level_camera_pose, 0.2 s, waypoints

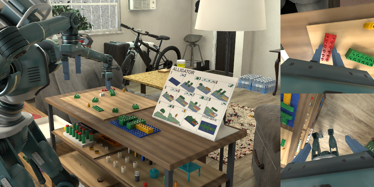R -274 263 1242, 0 100 0, -18 0 -98, 110. L -233 568 2159, 0 100 0, 34 0 -94, 31. Base. Camera 590, 0 27 96, 100 1 0
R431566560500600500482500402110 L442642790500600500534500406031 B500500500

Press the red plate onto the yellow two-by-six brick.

L442640790500600500534500406000
